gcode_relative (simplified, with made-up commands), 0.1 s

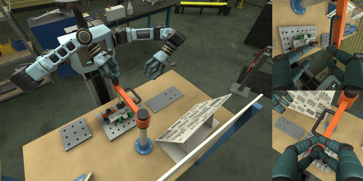R 435 4 404, 50 29 -82, 51 -86 0, 0, tips 19 -5 130, 19 8 130, -19 9 129, -19 -5 129. L 500 173 369, 0 -71 -71, 0 -71 71, 34, tips 19 25 131, 19 -25 131, -19 -25 131, -19 25 131. Base. Camera 939 -170 862, -58 33 -74, 54 84 -5

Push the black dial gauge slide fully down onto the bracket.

G4 P0
